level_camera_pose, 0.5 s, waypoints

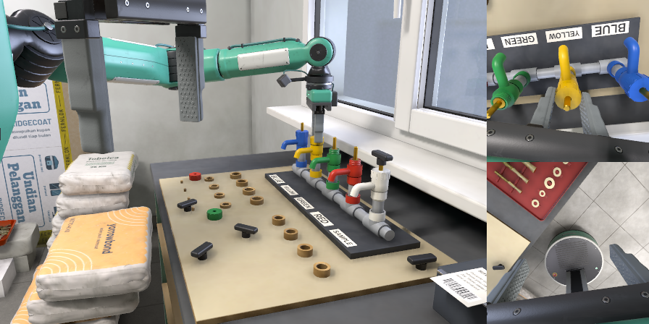R -74 59 326, 0 100 0, -41 0 -91, 110. L 184 238 1037, 0 100 0, 2 0 100, 33. Base. Camera 403, 0 28 96, 100 2 0
R481515332500600500459500409110 L546560509500600500502500600033 B500500500

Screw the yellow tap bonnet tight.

L546559509500600500502500600043
